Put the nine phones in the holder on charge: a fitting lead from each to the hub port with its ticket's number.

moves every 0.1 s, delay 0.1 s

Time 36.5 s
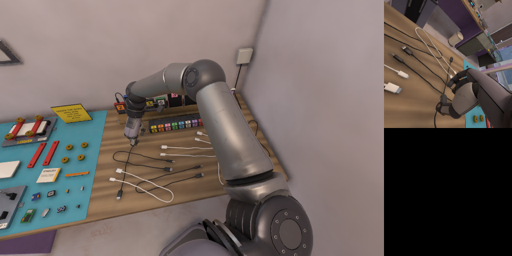C552 R450630334508599510469512406012t514522590i515557592m505537562r492534555e504547318 E465552

R539517457478488468500
R535521459479490472500
R530525465482491476500
R522527474488495484500
R514526483
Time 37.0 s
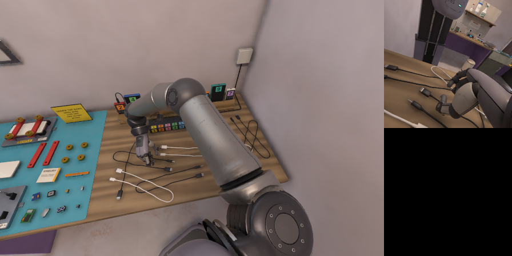C552 R466639317547587486485493401012t514522590i515557592m505537562r492534555e495559317 E465552

R507518491
hold
hold
hold
hold
R500507499500499500500
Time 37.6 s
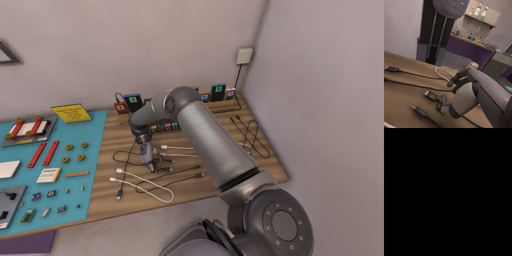C552 R467644315548586485485491401012t514522590i515557592m505537562r492534555e495562317 E465552

R501514498
R504519498500498500500
R506518498
R506516499
R504513499
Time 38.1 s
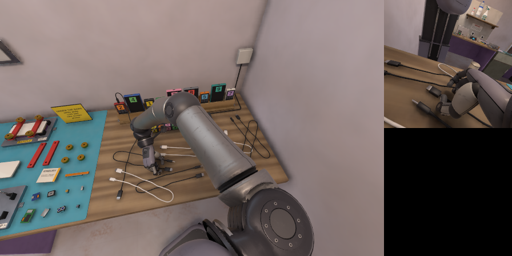C552 R469651315549586486487491401012t514522590i515557592m505537562r492534555e494567317 E465552

R505507499
R508503498
R511500498
R511499497
R506500498
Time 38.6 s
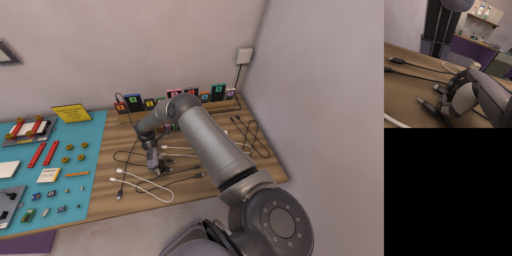C552 R473653314549586486487491401012t514522590i515557592m505537562r492534555e496567318 E465552

R501501499
hold
hold
hold
Rt500504500i500496500
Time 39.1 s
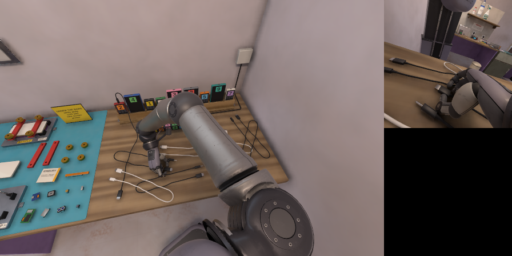C552 R473654314549586486487491401012t515522590i515557592m505537562r492534555e496567318 E465552

Rt500505500i500495500
Ri501495500
Ri501495500
Ri501495500
Rt500500499i500497498
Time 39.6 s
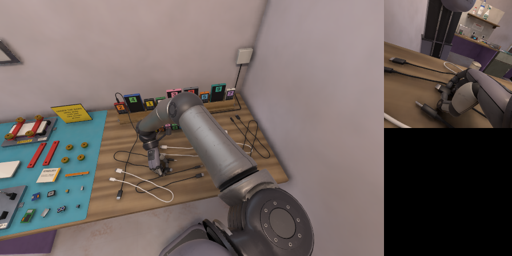C552 R473654314549586486487491401005t515526591i515551592m505537562r492534555e496567318 E465552

Rt500504497i500495496m500500498r500500498
Rt501508496i501492495m500500497
R500499499t501505498i501496498r500500497
R500495499t500503499i500497499m500500497
R500490499r500500498
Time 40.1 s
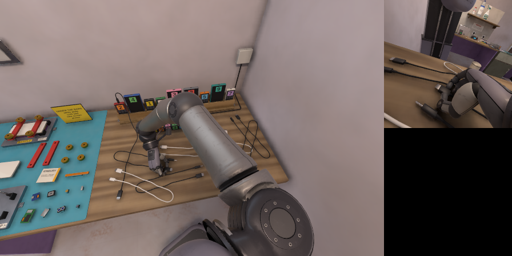C552 R473653314549586486487491401005t515526590i515550591m505537559r492534552e496567318 E465552

R500483499t500505498i501495498m500500497r500500498
R500480498r500500498
R500483499
Rt500506498m500500498r500501498
hold
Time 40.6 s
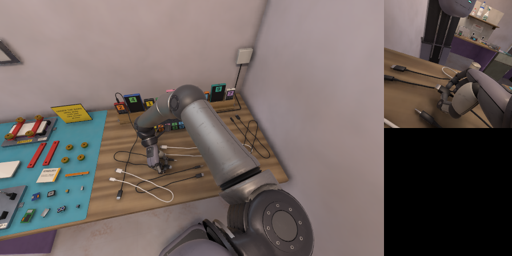C552 R473647314549586486487491401005t515526590i515550592m505537555r492534550e497561318 E465552

hold
Rm500501498r500501498
R499498500501501500500
R498490505504504502500
R497481514509510505500
R494480527518519510500
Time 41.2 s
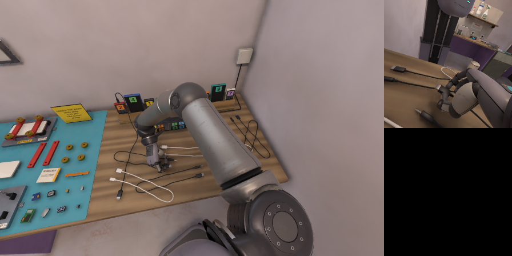C552 R472644317546588488483495402005t515526590i515550592m505538553r492536547e500558319 E465552

R492485537528527514500
R490491544535530518500
R487494547538530520500i501494498r500501500
R485494547539527524500t501507497i501493497
R484493547539525527500t501508497i501492496
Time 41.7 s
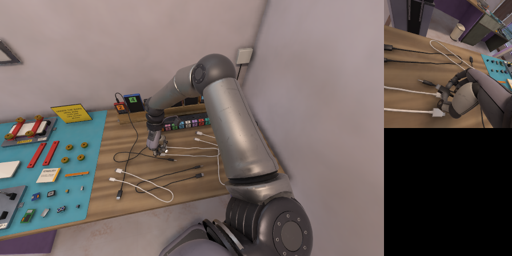C552 R467641336522596520441529425005t515526590i515550592m505538553r491536547e513541318 E465552

R483490546539521530500t501509496i501491495
R483488545537518533500t501511495i502490494
R481487544535515537500i502489493
R480487542534513540500
R479489541530512541500e546556521
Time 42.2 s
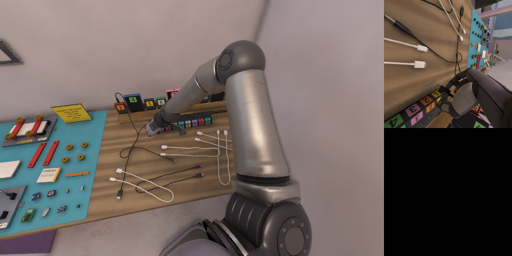C552 R458635358489574566410520462005t515526590i515550592m505538553r491536547e526540320 E465552

R481493540526511538500e539569519
R486502536518509528500e522562513
R491510529511505517500
R494511517
hold
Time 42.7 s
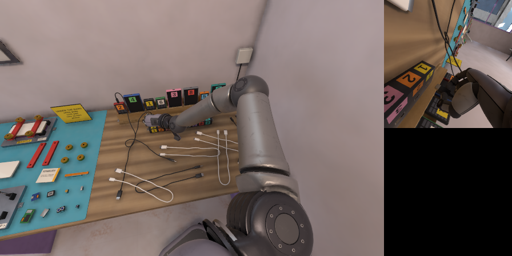C552 R451635373474548584404492474005t515526591i515550592m505538553r491536547e535562325 E465552

R499502501501500501500t501508496i502492496
Rt500505498i501495498
hold
hold
R500502498500498499500i501495497
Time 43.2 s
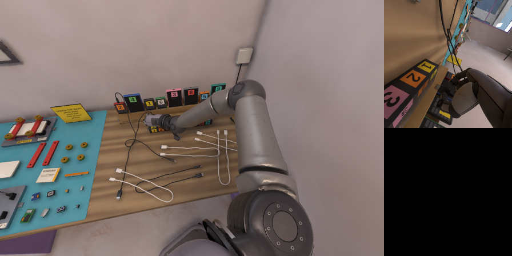C552 R451636374473547584404491474005t515526591i515550592m505538553r491536547e535563325 E465552

R501505497500496499500
R501506497500496499500
R500506498
R499505498
R499504498501500499500
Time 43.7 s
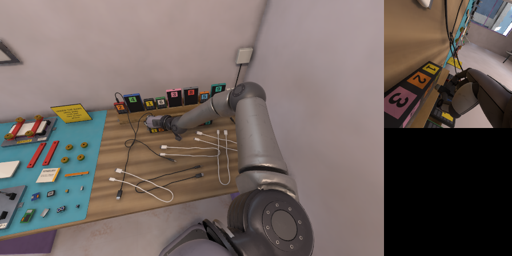C552 R451639373470547583405492470005t515526591i516550592m505538553r491536547e535565325 E465552

R499504498501500498500
R499504499501500497500
R499503499501500497500
Rt501506497i501494497
Rt502507497i501493497
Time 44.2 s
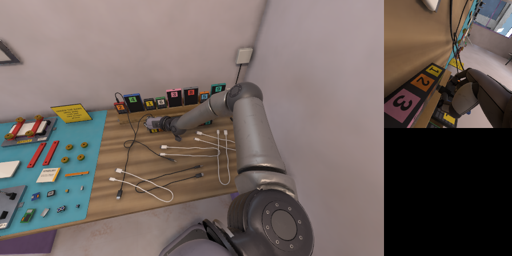C552 R451640373472547584405496470005t514526590i516550592m505538553r491536547e533565326 E465552

R500501499t502508496i501492496
Rt502509496i501491495
Rt502511495i502490494
Rt503514494i503487493
Rt503520488i504481487
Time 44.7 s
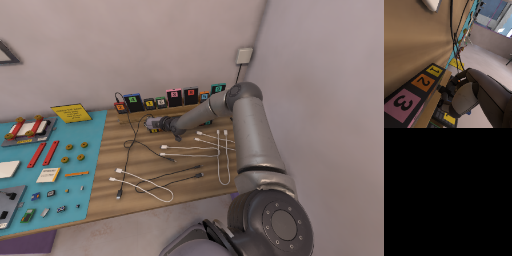C552 R451640373472547584405496470005t514526590i515550592m505538553r491536547e533565326 E465552

Rt504523486i505479485
R499502499500500499500t504524485i505478484
R499504499500500498500
R499506499
R499508500
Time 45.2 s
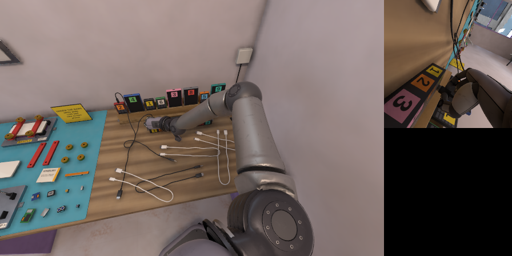C552 R451640373472547584405497470005t514526591i515550592m505538553r491536547e532565326 E465552

hold
hold
R500506499
hold
hold
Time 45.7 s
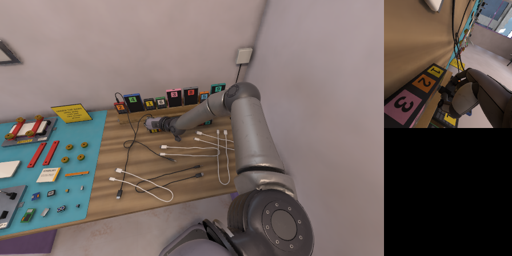C552 R450641374472547584405497470005t514526591i515550592m505538553r491536547e532565326 E465552

R500508499499500501500t505526481i506477480
R500510499t506528479i507475478
R500512499499500502500
R500513499
R500513499
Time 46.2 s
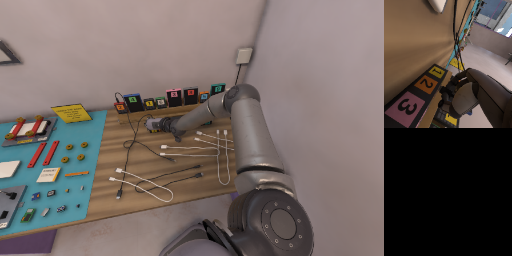C552 R450642374471546584405495471004t513528590i515550593m505538553r491536547e532567326 E465552

R500511499i507474477
R500510498
hold
hold
R500505498t505523484i506476480
R500501498t505520488i505479485r500500499
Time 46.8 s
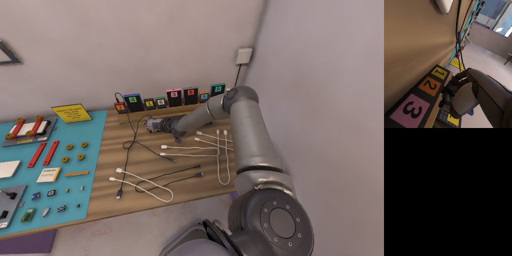C552 R450643374471545584405494471004t512528590i515550593m505538553r491536547e532568327 E465552

R500499498t504516491i504482488
R500498499t503512494i503487492
Rt501504498i501495498r500500501
Rt500499500i500501500r500500501
Rt500498500i500502500
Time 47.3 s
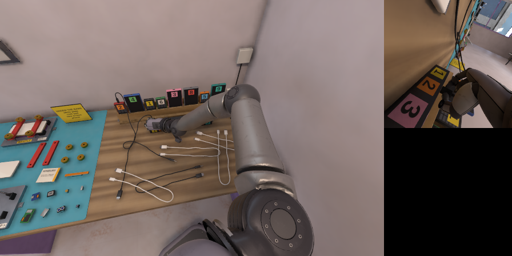C552 R451642373471547584405495470005t513527590i515551593m505538553r492536547e533567326 E465552

Rt500497500i500504500
Rt500496500i500504500
Rt500496500i499506499m500499504r500498503
Rt501497500i499503499m500500505r500499504
Rm500500505r500499504
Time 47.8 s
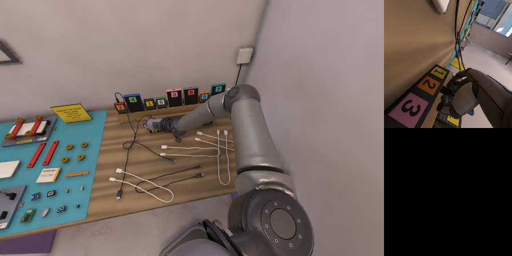C552 R451642373471547584405494471012t513522590i514557592m505537555r492535549e533567326 E465552

Rt501500500m500500505r500499505
R500499498m500499504
R501497493m500499503r500499503
R504495487m500500502
R506491478
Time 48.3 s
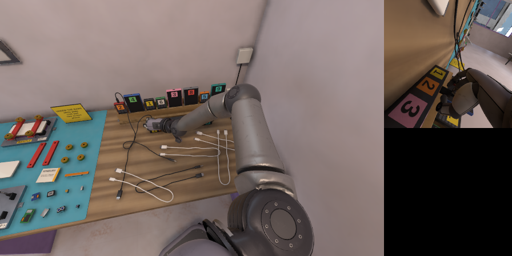C552 R451642371471547584405494470012t514522590i514557592m505536562r492534555e533566326 E465552

R508489472499499499500t501503500i501497499e514488498
R509487467497498497500t501502500e515484497
R509488466494496492500t501502501e512477496
R507492468486491482500t500502499i500497499
R504497472478486472500t500501500i500499500
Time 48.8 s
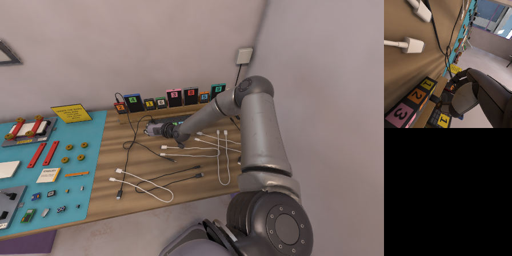C552 R455638358472556578406501466008t515525590i515554591m505537562r492534555e538557324 E465552

R503500477472484467500t500501499i500497499
R503501481471484466500t500500501i500500501
R503501483470484467500
R504501484470484469500
R506499481469484471500
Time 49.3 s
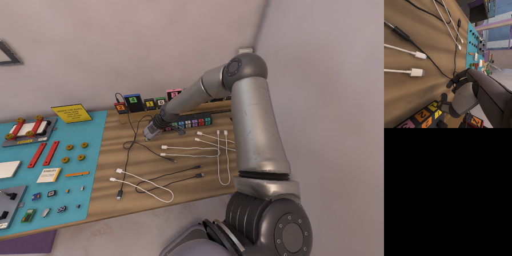C552 R457640349494591541425523438007t515525591i515553592m505537562r492534555e525545322 E465552

R508497478468483472500
R511493473466480473500
R514492469465478474500
R517496465465478475500
R519503464468479477500
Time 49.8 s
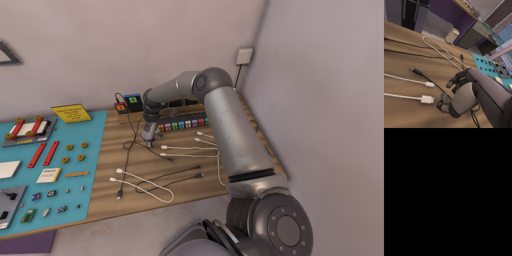C552 R463639336527596496455509411007t515525591i515553592m505537562r492534555e508556322 E465552

R515513472477484484500
R510520482487491491500
R506517491
hold
R501502498
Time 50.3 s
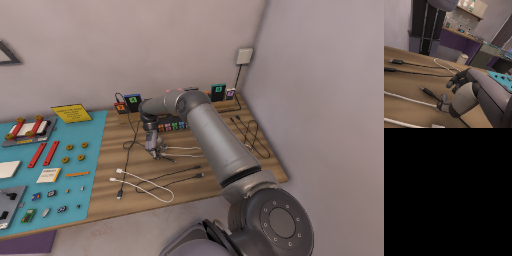C552 R468645328543588481469495405007t515525591i515553592m505537562r492534555e501568320 E465552

hold
hold
R509506496
R518513493500501500500
R521518492
R517518494500501500500
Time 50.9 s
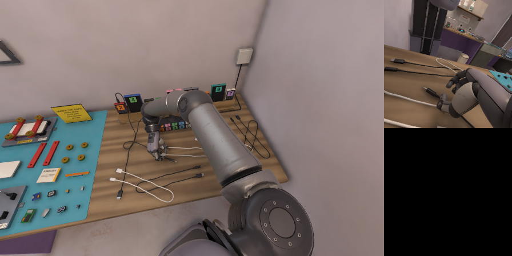C552 R471647327543588481468495405007t515525591i515553592m505537562r492534555e503567321 E465552

R510515496
R504512497
R501508498
R500504499
R500502499
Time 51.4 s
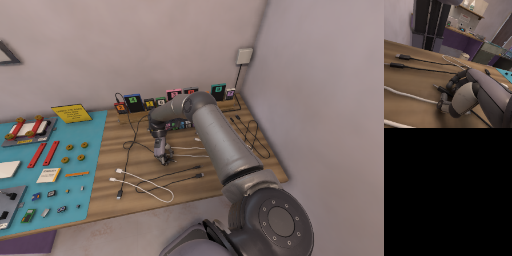C552 R476654326543588480467495406007t515525591i515553592m505537562r492534555e505570322 E465552

hold
hold
Rt500503500i500496500
Rt500504500i501495500
Ri501495500
Ri500495500
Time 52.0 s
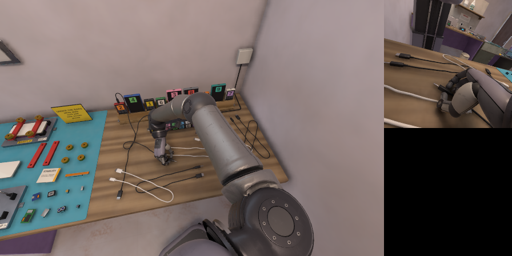C552 R476654326543588480467495406004t515527591i515550592m505537562r492534555e505570322 E465552

Rt499503500i500495500
Rt499499499i500499499
Rt500506496i502493495m500500499r500500499
Rt501514492i503487491m500500497r500500498
R499499499t502515492i503486491r500500497
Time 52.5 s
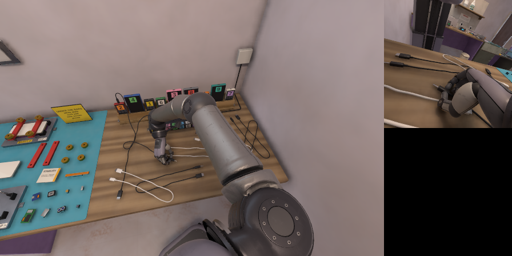C552 R476654326543588480467495406000t515529590i516546591m505537562r492534555e505570322 E465552

R499495499t501511495i502490495m500500497
R499490499t500508496i501492496m500500497r500500498
R500483499r500500498
R500479499m500500497r500500498
R500483499r500500498
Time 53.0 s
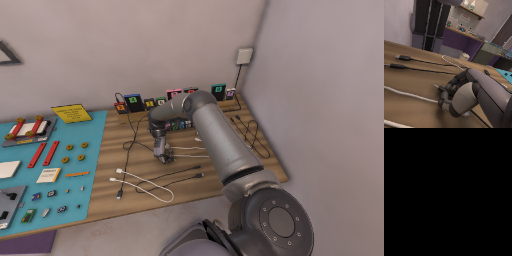C552 R476651326543588480467495406000t515529590i516546592m505537557r492534551e506567322 E465552

hold
Rm500500498r500501498
hold
hold
R497487506503501503500m500501499r500501499
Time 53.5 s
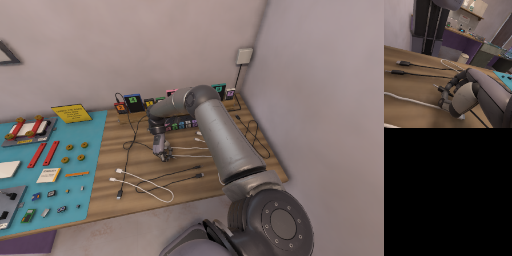C552 R476648326543588480467495406000t515529590i516546592m505537554r492535548e506565322 E465552

R492476515507502506500
R485469530514505514500
R480471543521508521500
R476474551526511527500
R475476554528513530500
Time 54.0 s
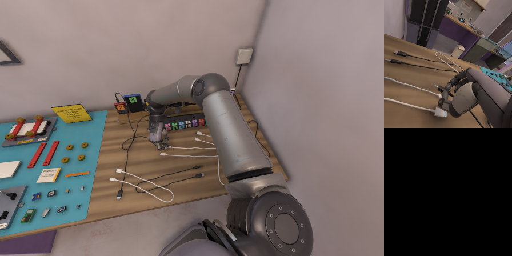C552 R468637340521598499459508409000t515529590i516546592m505538553r492535548e514555323 E465552

R475475554529515532500t501509496i502491495r500501499
R476473553529518533500t501511495i502490494
R477471551530521534500t502513493i503488492
R478469548530523534500t502515492i503487491
R478467547530526533500t502516491i503485490
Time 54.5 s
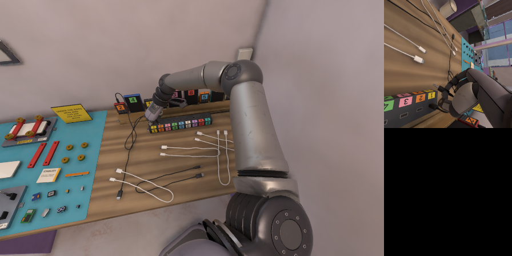C552 R456626366479588543429516431000t515529590i516546592m505538553r492536547e531549323 E465552

R478468546529527532500t502517490i504484489
R478472546528528530500i504484488
R480478545525526526500
R483488541518518518500
R488497534510510509500
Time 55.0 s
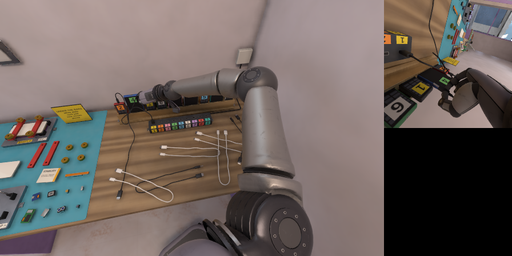C552 R447613387473552581405501467000t515529590i516545592m505538553r492536547e537556324 E465552

R493502521
R496501509502502501500t502516491i503486490m500500499
Rt501511494i502490493
Rt501508496i502492495
hold
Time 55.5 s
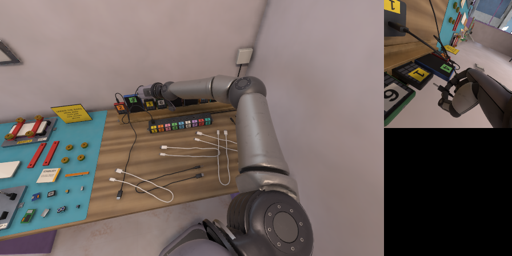C552 R445613393475548584404500471000t515529591i517546592m505538552r492536547e534561325 E465552

hold
hold
hold
hold
hold
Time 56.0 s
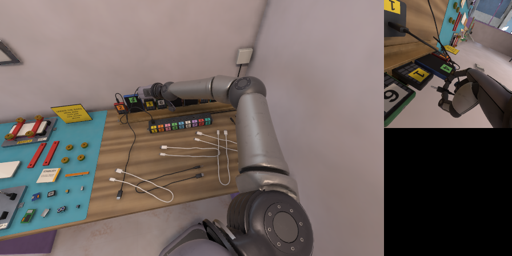C552 R445614393475548584404500471000t514529591i520545592m505538552r492536547e534561325 E465552

hold
Rt503509495i497492495
hold
hold
hold
R499500498501500506500
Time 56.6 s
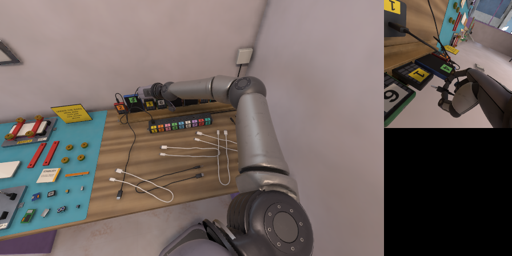C552 R445614393475548584404500471000t514529591i520545592m505538552r492536547e534561325 E465552

R499501497502500512500
R501502498502500516500
R503500500503501516500t504510495i498490494
R503500500503501515500t504512493i498489492
R502499499503501514500t504514492i500488491
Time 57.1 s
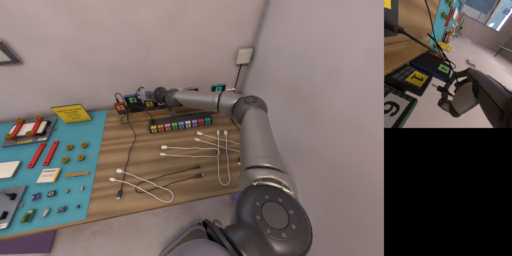C552 R445614393467541585406483471000t516529591i517545592m505538552r492536547e540576324 E465552

R501499499503501513500t503515491
R502499500503501511500t502517490i503486491
R503500501t502519489i504485490
R502499501501501503500
R500498499t501517490i503486491
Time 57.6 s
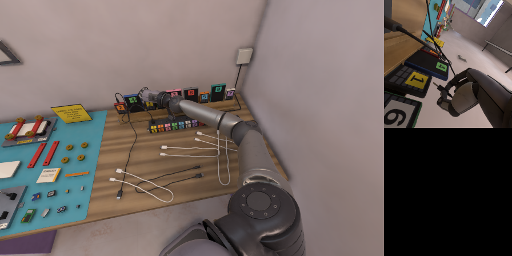C552 R446615393462533587409470471000t517529591i516545592m505538552r492536547e543596319 E465552

Rt501512493i502490494
Rt501509495i502493496
hold
Ri501492495
hold
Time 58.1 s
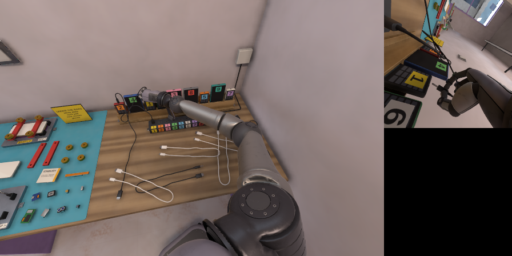C552 R446615393462532587409469472000t517529591i519546593m505538552r492536547e543597318 E465552

R499498499i498491494
hold
Ri496491493
hold
hold
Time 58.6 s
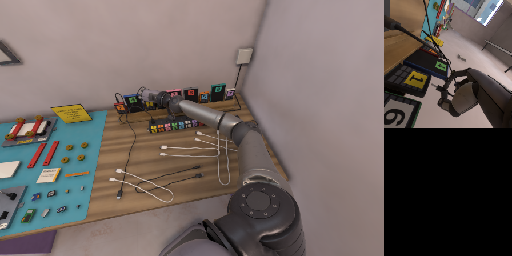C552 R446614393462532587409469472000t516529591i517546592m505538552r492536547e542597318 E465552

Ri500492495
hold
hold
hold
hold
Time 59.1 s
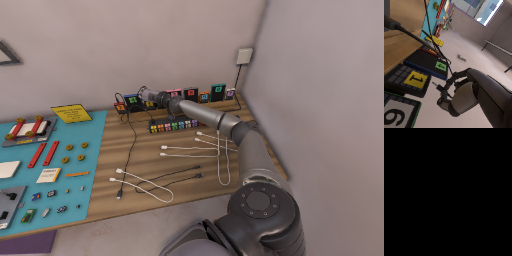C552 R446614393462532587409469472000t517529591i518545592m505538552r492536547e542597318 E465552

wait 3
R500499498505501497500
R500499498510501495500
R500498498513502493500
R499499497513502492500
R499499498512502493500
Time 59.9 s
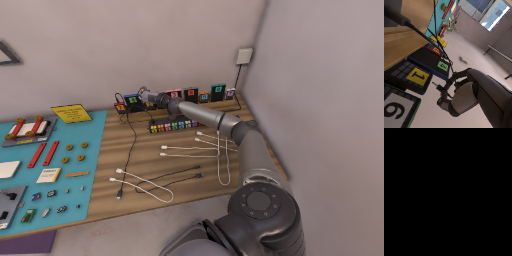C552 R446614393466523591407480470000t517529591i518545592m505538552r492536547e543595319 E465552

R499500498511501493500
R500500498510501494500
R500499498508501495500
R500499498505501497500
hold
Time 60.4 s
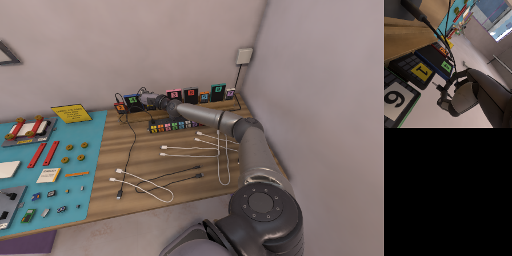C552 R446614393469513594405492470000t517529591i518545592m505538552r492536547e543593320 E465552

hold
hold
R498499498501500503500
R499499498501501505500
R500501499
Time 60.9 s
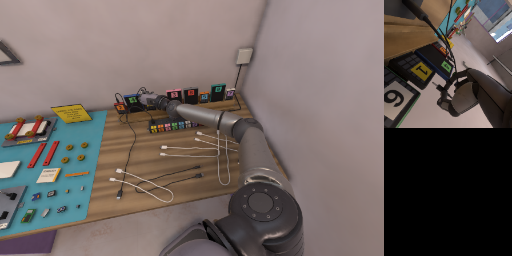C552 R445614393469512594405490470000t517529591i518545592m505538552r492536547e543596319 E465552

hold
R500502499501500501500
R500504499e498513495
R500505499499500501500e498514494
R500504499498499501500e498512494
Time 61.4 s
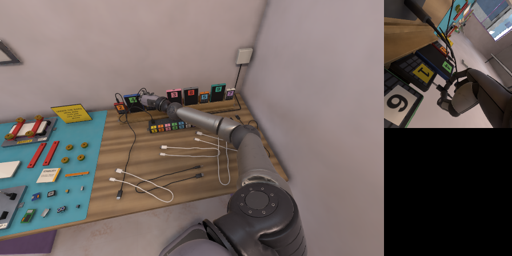C552 R446615393469511595405488471000t517529591i518545592m505538552r492536547e542600317 E465552

Re498508496
hold
Rt502511494i500490494
Rt503513493i500489493
Rt502509495i500492495
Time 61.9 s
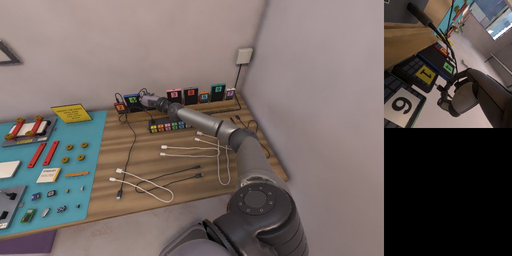C552 R446616393468512594405487470000t516529591i516546592m505538552r492536547e541602316 E465552

Ri501493496
R499500498499500501500t502513492i502489493m500500501
R499501499498500502500t502515491i503487491
R499503499496499503500t502514492i502488492
R500505499495499503500t502516491i502486490
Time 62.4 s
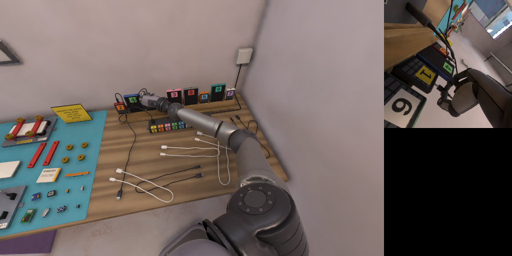C552 R446616393468513594406485470000t516529591i516546592m505538553r492536547e541603316 E465552

R500506499494500503500t503518489i503484488
R500506499494500503500t503520487i503482486
R500507499494500503500t504522485i504480484
R499509499494500503500t505524483i505479482
R499509500495500502500i506478481
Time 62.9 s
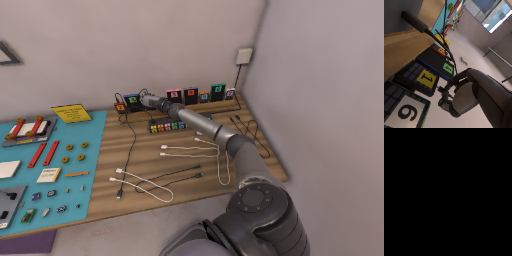C552 R446619393467520592407477471000t514530591i516546593m505538553r492536547e539608313 E465552

R499507500495500502500t506523483
R500507500496500502500i506478480
hold
Rt505521486i506477478
Rt502514494i506478479
